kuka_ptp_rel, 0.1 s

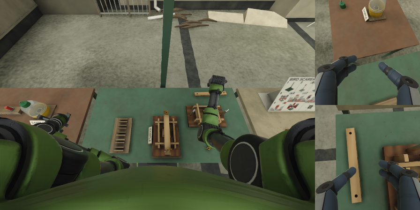R joints 18 20 82 -6 -60 153, 622 -468 114, -5 -40 -91, -100 -1 6, 51, tips 0 -35 145, 12 34 146, -12 34 147. L joints 65 -9 137 36 -91 98, 301 558 243, 16 51 -85, 95 -31 0, 50, tips 0 34 145, 12 -33 146, -12 -33 147. Torso joints 708. Base. Head 0 62. Camera 97 0 875, 47 0 -88, 0 -100 0

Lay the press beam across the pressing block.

R: PTP_REL {A1 0.04, A2 1.72, A3 -4.20, A4 -0.34, A5 2.56, A6 0.19}
R: GRIP(51.6)
L: PTP_REL {A1 0.08, A2 -0.01, A3 0.01, A4 0.06, A5 -0.03, A6 -0.04}
L: GRIP(50.0)
